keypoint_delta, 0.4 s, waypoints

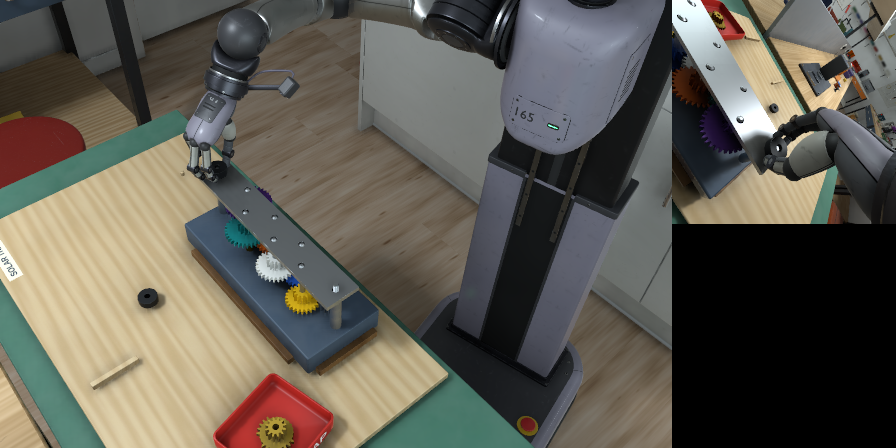R -174 722 778, 0 100 1, -59 1 -81, 22, tips 13 22 104, 20 56 106, 5 57 105, -9 36 47. Base. Camera 1730, 0 74 68, 100 -1 0

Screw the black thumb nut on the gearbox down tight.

R500501502503500464496499533t502523492i498486496m499487495r500500500 B500500500
